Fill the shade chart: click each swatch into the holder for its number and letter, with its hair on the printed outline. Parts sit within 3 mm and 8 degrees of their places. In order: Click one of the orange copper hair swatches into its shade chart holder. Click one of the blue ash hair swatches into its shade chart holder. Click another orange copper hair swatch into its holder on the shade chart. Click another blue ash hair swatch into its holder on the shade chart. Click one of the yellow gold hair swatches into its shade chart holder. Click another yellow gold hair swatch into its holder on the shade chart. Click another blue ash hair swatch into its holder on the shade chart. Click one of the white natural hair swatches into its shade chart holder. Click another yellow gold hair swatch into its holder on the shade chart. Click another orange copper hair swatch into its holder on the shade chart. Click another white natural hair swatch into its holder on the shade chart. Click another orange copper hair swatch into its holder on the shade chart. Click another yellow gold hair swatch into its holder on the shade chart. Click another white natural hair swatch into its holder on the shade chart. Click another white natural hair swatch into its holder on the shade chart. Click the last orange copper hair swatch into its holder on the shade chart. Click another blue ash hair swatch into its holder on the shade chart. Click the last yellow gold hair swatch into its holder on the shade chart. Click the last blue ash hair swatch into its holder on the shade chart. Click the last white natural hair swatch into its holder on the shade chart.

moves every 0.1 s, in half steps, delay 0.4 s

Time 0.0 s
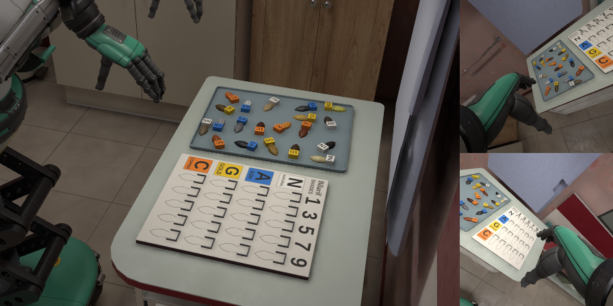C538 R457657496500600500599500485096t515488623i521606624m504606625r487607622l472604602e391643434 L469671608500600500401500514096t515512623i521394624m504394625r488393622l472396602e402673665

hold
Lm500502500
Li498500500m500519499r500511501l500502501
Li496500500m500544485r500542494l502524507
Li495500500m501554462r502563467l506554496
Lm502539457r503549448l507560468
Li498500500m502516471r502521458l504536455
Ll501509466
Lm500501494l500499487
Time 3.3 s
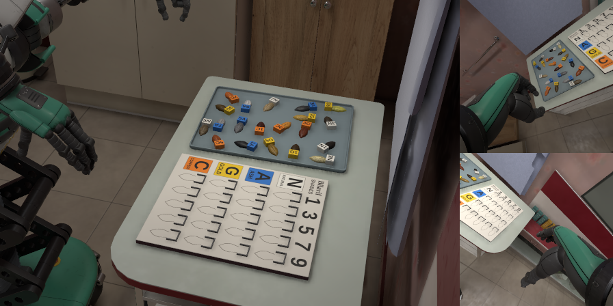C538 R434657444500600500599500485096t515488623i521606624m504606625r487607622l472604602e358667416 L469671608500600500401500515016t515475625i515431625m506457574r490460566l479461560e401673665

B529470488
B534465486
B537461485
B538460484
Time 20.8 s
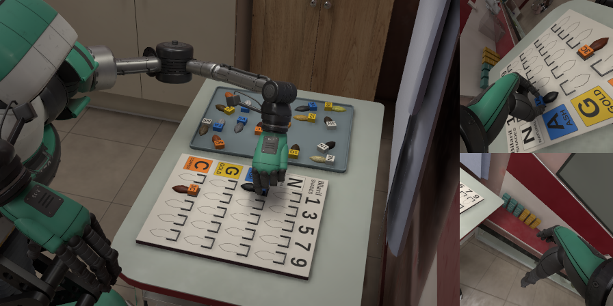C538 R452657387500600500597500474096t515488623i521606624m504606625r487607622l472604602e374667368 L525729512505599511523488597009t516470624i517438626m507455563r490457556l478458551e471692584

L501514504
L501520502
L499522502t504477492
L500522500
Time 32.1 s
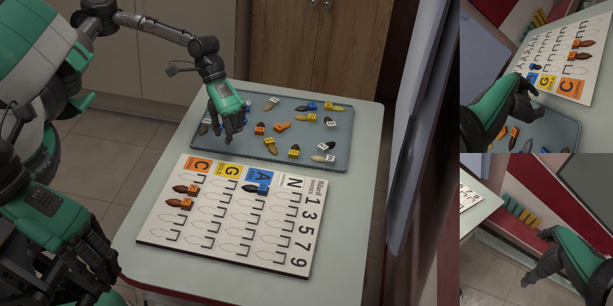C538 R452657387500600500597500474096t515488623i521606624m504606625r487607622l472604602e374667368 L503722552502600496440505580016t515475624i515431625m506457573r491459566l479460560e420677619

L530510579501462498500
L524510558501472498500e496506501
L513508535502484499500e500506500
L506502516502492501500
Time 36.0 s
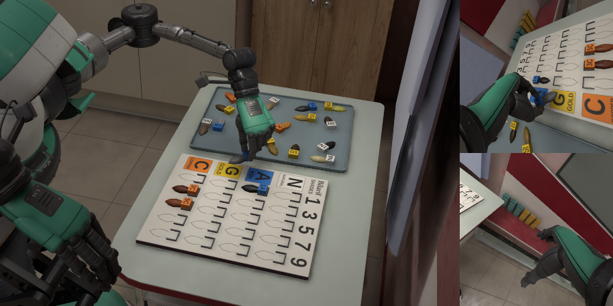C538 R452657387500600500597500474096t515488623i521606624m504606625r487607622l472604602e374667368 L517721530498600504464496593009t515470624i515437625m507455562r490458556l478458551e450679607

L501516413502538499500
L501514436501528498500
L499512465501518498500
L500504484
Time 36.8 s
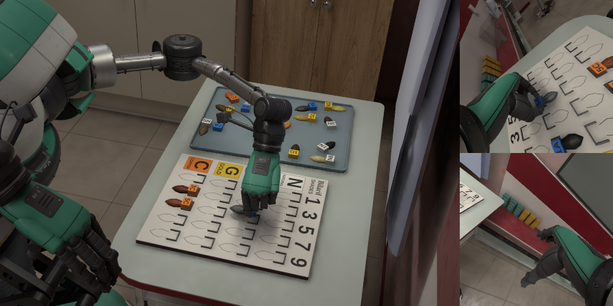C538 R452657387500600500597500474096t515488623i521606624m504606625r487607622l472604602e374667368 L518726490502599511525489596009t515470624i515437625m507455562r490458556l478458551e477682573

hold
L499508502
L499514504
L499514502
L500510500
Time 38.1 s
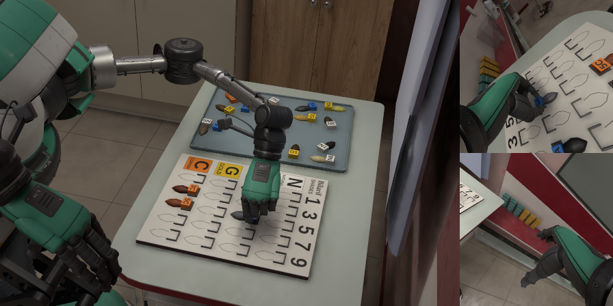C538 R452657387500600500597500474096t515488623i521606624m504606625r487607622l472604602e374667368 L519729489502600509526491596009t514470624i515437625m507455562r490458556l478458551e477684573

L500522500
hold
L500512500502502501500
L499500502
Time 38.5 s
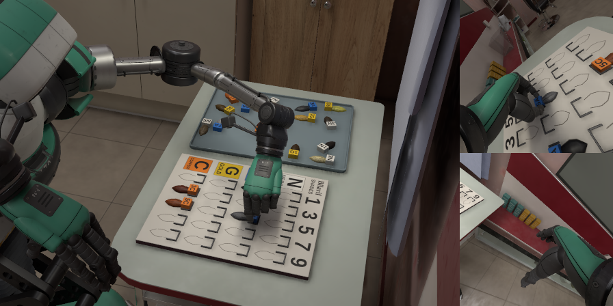C538 R452657387500600500597500474096t515488623i521606624m504606625r487607622l472604602e374667368 L519730489499600496526504596009t515470624i515437625m507455562r490458556l478458551e475688576

L500496500
L500494500
hold
hold
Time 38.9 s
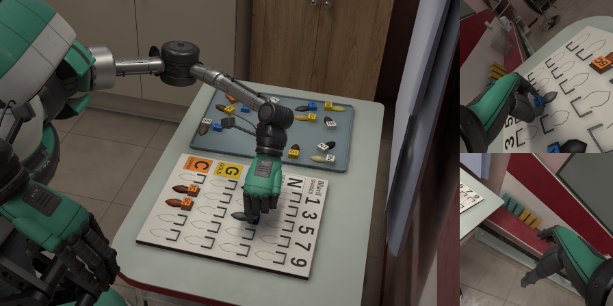C538 R452657387500600500597500474096t515488623i521606624m504606625r487607622l472604602e374667368 L519730489499600496527504596009t515470623i515437625m507455562r490458556l478458551e475688576

hold
L500498500t502483495i503516495e499492502
Lt501494499i501505499
Lt500501500i500499500
L500496500t500501500
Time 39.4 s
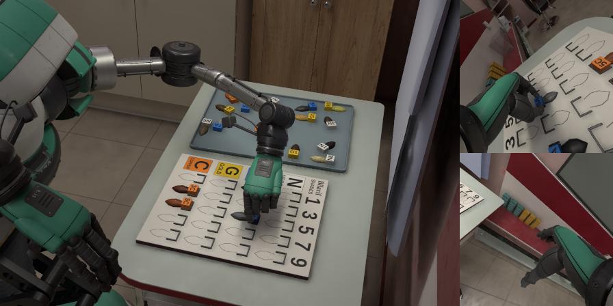C538 R452657387500600500597500474096t515488623i521606624m504606625r487607622l472604602e374667368 L519729489499600496527504596009t515470624i515437625m507455562r490458556l478458551e475688576

L500492500t500502500i500499500
L499484502t500502500i500498500
L502476507500496500500
L507472514500488500500t500502500i500498500m500501504r500502502l500501502
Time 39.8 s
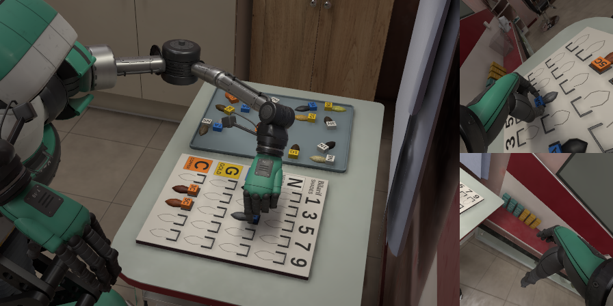C538 R452657387500600500597500474096t515488623i521606624m504606625r487607622l472604602e374667368 L519729489499600496527504596012t515472624i515435625m507455562r490458556l478458551e475687576

L515474535500474500500i500498500m500501506r500502506l500501503
L524480556500460500500m500500506
L533488575500446500500m500500503l501502503
L538496587500436500500m500500502r500500502l501502503e454484570
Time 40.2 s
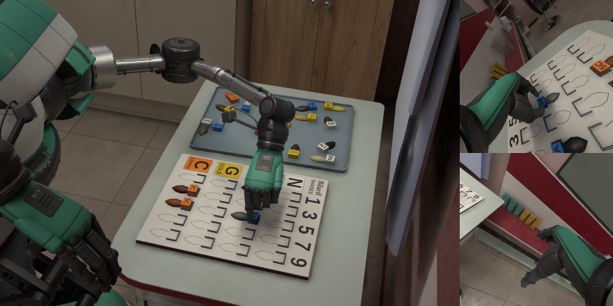C538 R452657387500600500597500474096t515488623i521606624m504606625r487607622l472604602e374667368 L520725490499600496525504597015t515474624i515433625m507455563r490458556l478458551e475686577

L541500594500430500500m500500502r500500502l501501503
L543500595500430500500m500500502r500500502
L543500595500430500500m500500502r500500502l500500502
L543500593502430501500m500500502r500500502
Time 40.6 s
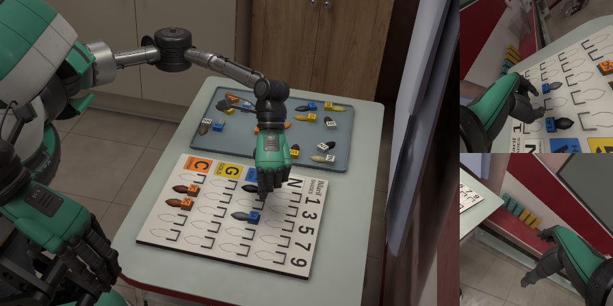C538 R452657387500600500597500474096t515488623i521606624m504606625r487607622l472604602e374667368 L525722503500600496493504600016t515475624i515432625m507456569r490460562l478461555e470684586

L541500592502430499500m500500502l500500502
L541500592501432498500m500500502
L540504588501434498500
L536510580502440501500m500500502
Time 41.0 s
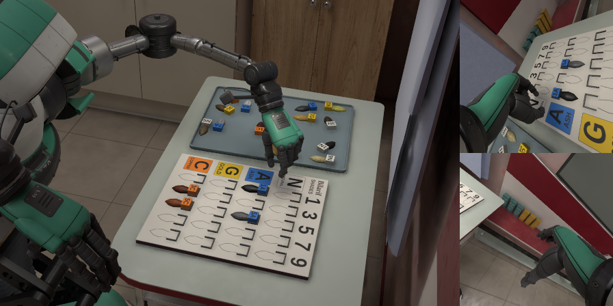C538 R452657387500600500597500474096t515488623i521606624m504606625r487607622l472604602e373667368 L534722523502600496445504583016t515475624i515432625m507456571r490460565l479461558e460681599

L528514564502452501500
L522512548500464500500
L513508528500478500500e500494500
L505504514502488501500
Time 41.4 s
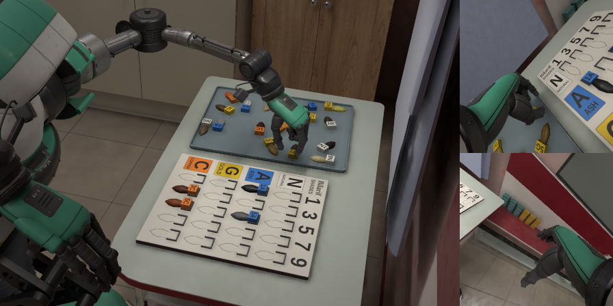C538 R452657387500600500597500474096t515488623i521606624m504606625r487607622l472604602e373667368 L543723541504600498412505547016t515475624i515432625m507456573r490460566l479461560e453680605

L501500504
hold
hold
hold
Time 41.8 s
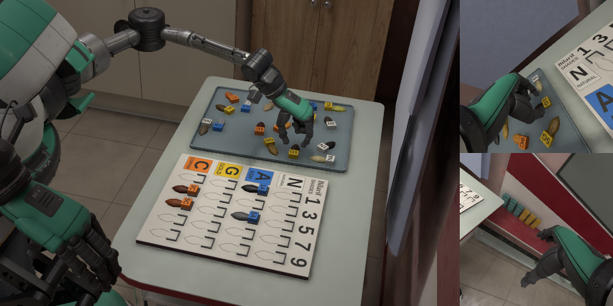C538 R452657387500600500597500474096t515488623i521606624m504606625r487607622l472604602e373667368 L547725550504600498403504526016t515475624i515432625m507456575r490460566l479461560e452680606

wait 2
L498510491498500499500
L496522484
L495528486
L498522491501500498500t500498500i499502500
L499516498t500496500i499504500
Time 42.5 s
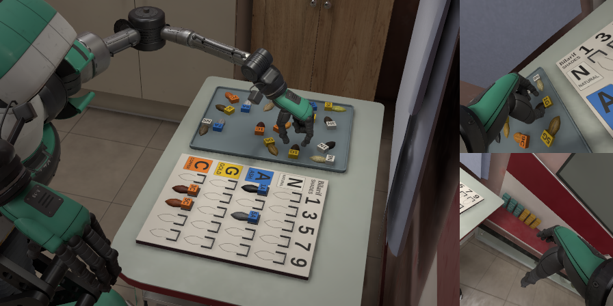C538 R452657387500600500597500474096t515488623i521606624m504606625r487607622l472604602e373667368 L547725551504600499403504525016t515475624i515432625m507456575r490460566l479461560e452680606

L498510499i500504500
Lt500497500i500505500
Lt500500501i500501500
Lt501494499i501508498m500500499r500500499l500500499
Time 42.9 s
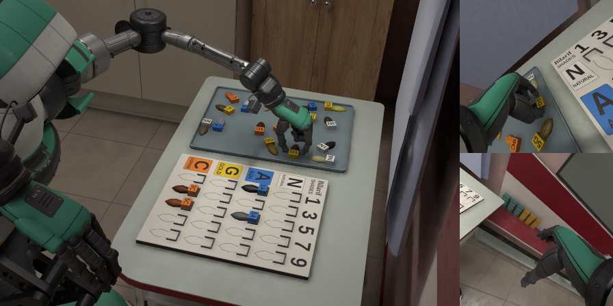C538 R452657387500600500597500474096t515488623i521606624m504606625r487607622l472604602e373667368 L547730548505600499403505525015t515474624i515432625m507456575r490460566l479461560e453681605

L500498500t502485496i503516495m500500497r500500497l501500497
L500490500t503478492i504521492
L500478500m500500497r500500497l501499497
L495464496500494500500t502478492i503522492m500500497r500500497l501499497
L489458493499488502500m500500497
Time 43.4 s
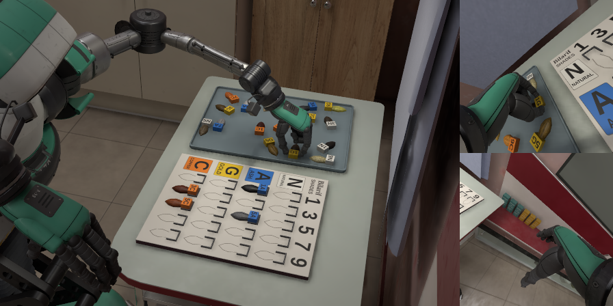C538 R452657387500600500597500474096t515488623i521606624m504606625r487607622l472604602e373667368 L547731548505600499403505525011t515472625i515436625m507456574r490460566l478461560e452681605

L475462479501472504500m500500497r500500497l500500498
L458472466500454506500
L442484453500436506500m500500497r499499497l500500498
L434492447500424508500e540492467
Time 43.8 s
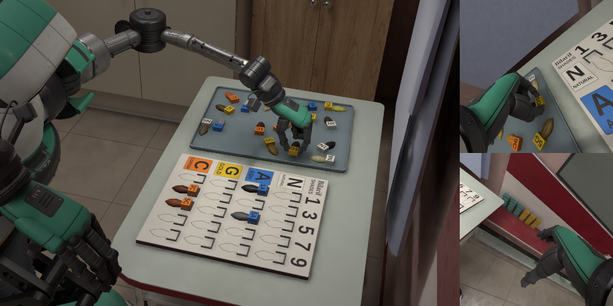C538 R452657387500600500597500474096t515488623i521606624m504606625r487607622l472604602e373667368 L546727548505600499403505523009t515470624i516437625m507456570r491460562l479460556e452681605

L428496443500418508500m500500497l500499498e552490452
L426498443500416508500e557496443
L425500442497416510500m500499498r500499499l500499499e557500435
L424506444495418509500e554496430
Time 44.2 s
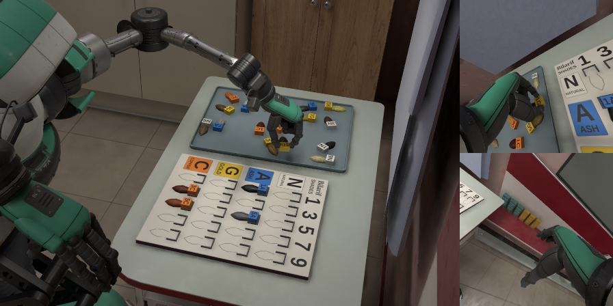C538 R452657387500600500597500474096t515488623i521606624m504606625r487607622l472604602e373667368 L536722540501600499401501486009t515470624i515437625m507456566r490459558l479460553e457679601

L429508448496422507500e547484432
L435514451496428507500m499500499r500498499l500499500e537472440
L446516461496442505500e525470453
L460514472497456503500e515476467
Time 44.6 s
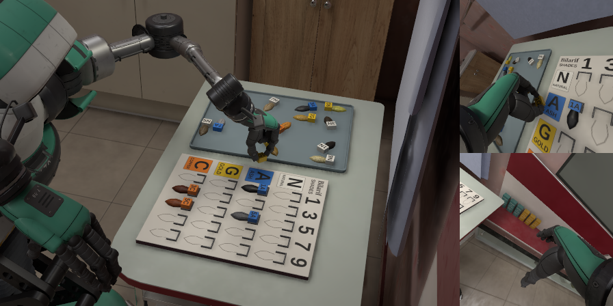C538 R452657387500600500597500474096t515488623i521606624m504606625r487607622l472604602e373667368 L523721530497600496422495438009t515470624i515437625m507456564r490459557l478459551e466679592

L475512485497474503500e508482479
L488506492498488501500e503484490
L495502496499496502500e501488496
Le501490498
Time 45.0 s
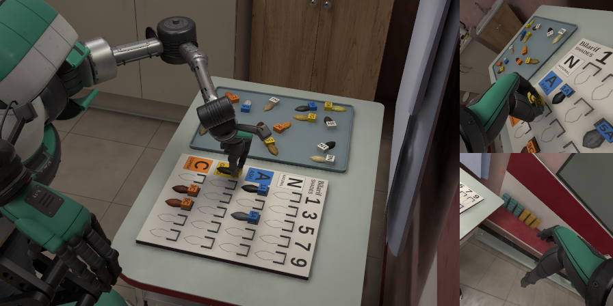C538 R452657387500600500597500474096t515488623i521606624m504606625r487607622l472604602e374667368 L510724520497600491461491408009t515470624i515437625m506455563r490457556l478458551e474674580

hold
Le498486501
hold
hold
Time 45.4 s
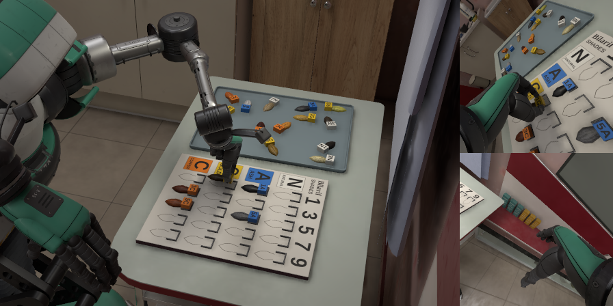C538 R452657387500600500597500474096t515488623i521606624m504606625r487607622l472604602e373667368 L506726518498599489473489404009t515470624i515437625m506455563r490457556l478458551e475671578

hold
hold
L501510502502498499500
L503518503e501494496
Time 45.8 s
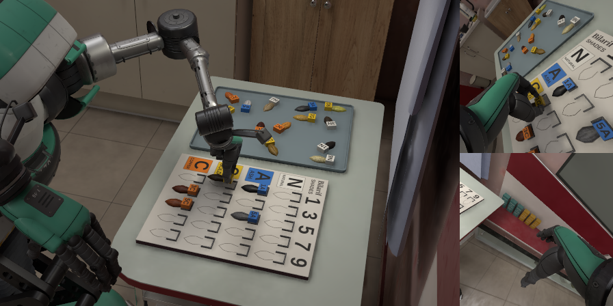C538 R452657387500600500597500474096t515488623i521606624m504606625r487607622l472604602e373667368 L506725518497599489473489404009t515470624i515437625m506455563r490457556l478458551e474668577

L503518503e502490494
L501508502e499486496
L501504504e498488501
L500498506502500499500e499486498
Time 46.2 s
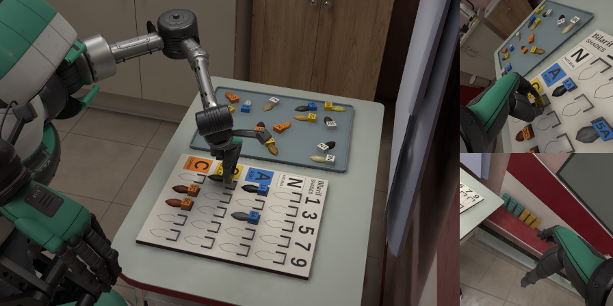C538 R452657387500600500597500474096t515488623i521606624m504606625r487607622l472604602e373667368 L506726518497599490474489404009t515470624i515437625m506455563r490457556l478458551e475669577

L499504502511500499500e505482481
L501502496520500495500e511474459
L500506494521500493500e512478456
L500510494518500495500e510486461
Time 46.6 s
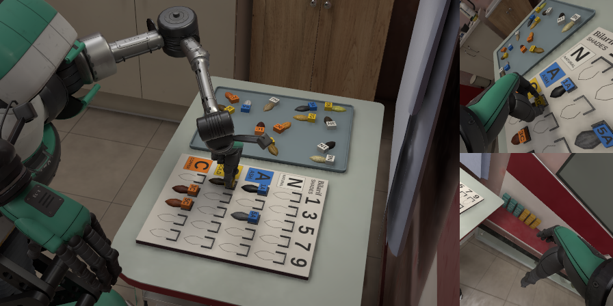C538 R452657387500600500597500474096t515488623i521606624m504606625r487607622l472604602e373666368 L507729518498600490474490404009t515470624i515437625m506455563r490457556l478458551e474666577

L501514496e506488471
L499520498e503492482
L498522499e501492490
Le502498494
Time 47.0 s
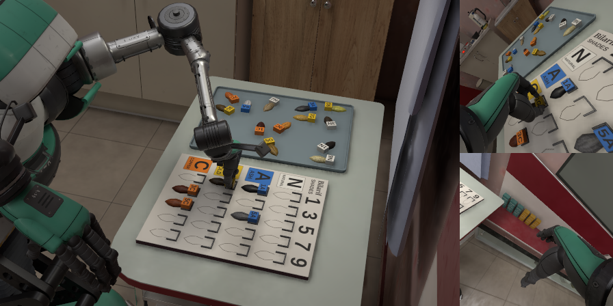C538 R452657387500600500597500474096t515488623i521606624m504606625r487607622l472604602e374667368 L507730518501600501474501403009t515470624i515438625m506455562r490457556l478458551e476662570

L499510502
L499500502
L499496502
L498494499
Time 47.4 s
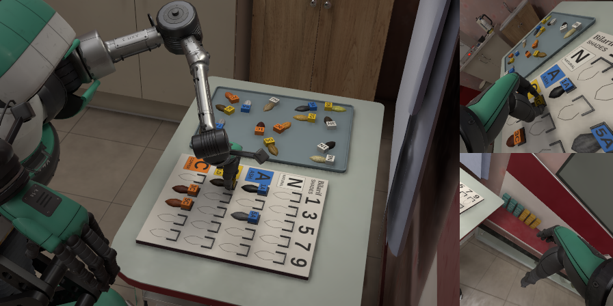C538 R452657387500600500597500474096t515488623i521606624m504606625r487607622l472604602e373667368 L507730518503600506475506403009t515469623i515437625m506455563r490457556l478458551e477659566

hold
hold
L498498499t502484495i503517494
L498500499t501494499i501506499
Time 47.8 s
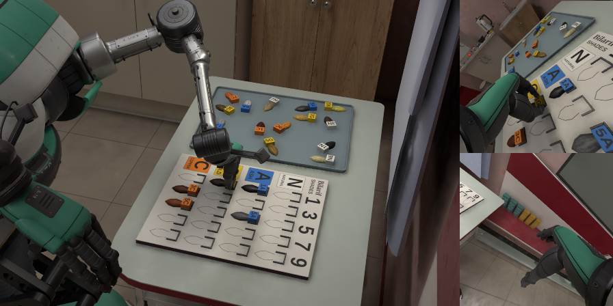C538 R453657387500600500597500474096t515488623i521606624m504606625r487607622l472604602e374667368 L507730518502600506474506404009t515470624i515437625m506455562r490457556l478458551e476658566

Lt500501500i500499500
L500496500t500501500i500499500
L500490500t500502500i500499500e497486495
L499484502t500502500i500498500e493478494
L502474507500504500500t500503500i500497500e488466499
L506472516500510500500t500502500m500500502r500501502l500501501
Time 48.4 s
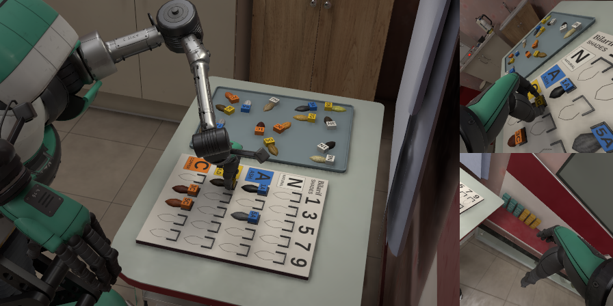C538 R452657387500600500597500474096t515488623i521606624m504606625r487607622l472604602e374667368 L507730518502600506474506404011t515471624i515435626m506455563r490457556l478458551e476658566

L519472536500522500500m500502507r500502506l501502505
L531480560500536500500t500501500m500501509r500501504l500501503
L543488584500550500500r500502506l501501505
L550496599500558500500m500499504r500501505l501501504
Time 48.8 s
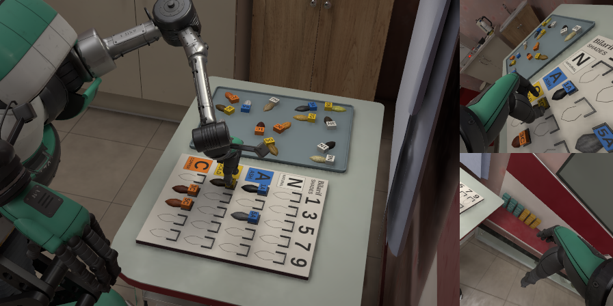C538 R452657387500600500597500474096t515488623i521606624m504606625r487607622l472604602e374667368 L508726519502600506472506404015t515474624i515432626m506455563r490457556l478458551e475654566

L551500603500564500500r500502503e429552624
L551502601500564500500m500500502r500500502l500500502e419576621
L550506599500560500500m500500502l500500501e416582604
L547510594500554500500e421570578
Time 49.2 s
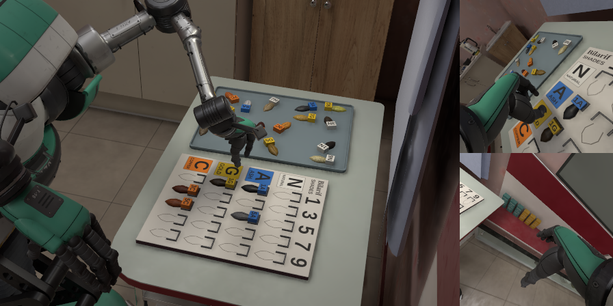C538 R452657387500600500597500474096t515488623i521606624m504606625r487607622l472604602e374667368 L515722532503600505446505416016t515475624i515431626m506457571r490459563l478460557e469653580

L537512576501544498500e434550552
L528512555501534498500
L518508532499520498500
L508504517498510499500
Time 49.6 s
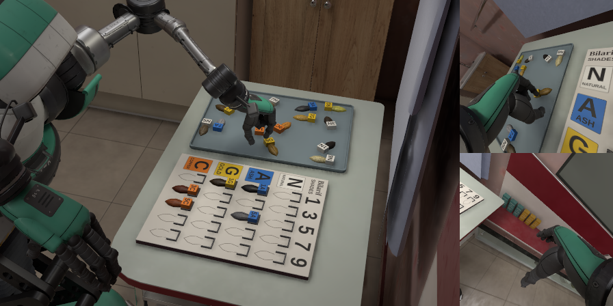C538 R452657387500600500597500474096t515488623i521606624m504606625r487607622l472604602e374667368 L526723553503600503415504448016t515475624i515431626m506457574r490460566l479461559e453666604

hold
hold
L500500500
hold
